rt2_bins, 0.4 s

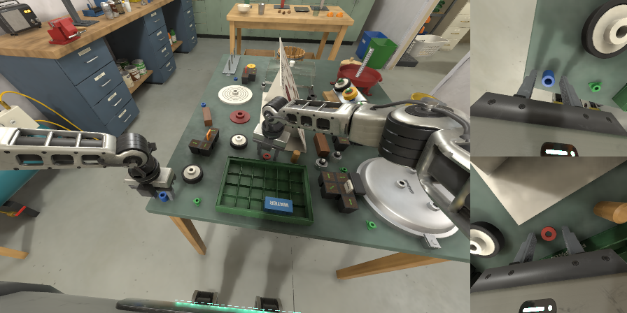R 547 -82 15, 8 -3 -100, -37 -93 0, 52. L 348 248 22, 0 0 -100, 0 -100 0, 46. Base. Camera 117 6 512, 64 5 -77, 8 -100 0

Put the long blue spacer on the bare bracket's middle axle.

0 128 127 127 128 129 128 227 128 128 127 128 128 128 242 128 128 128
